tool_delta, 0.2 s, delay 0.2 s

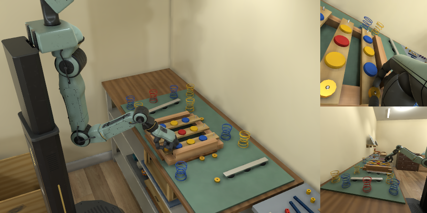R 27 1049 1270, 0 100 0, 100 0 -4, 10, tips 19 36 129, 25 76 131, 8 54 76, -13 52 68. Camera 1112, 0 52 85, 100 1 0

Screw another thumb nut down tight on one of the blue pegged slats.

R498500501501499504502t500498500i500502500m500499501r500499500
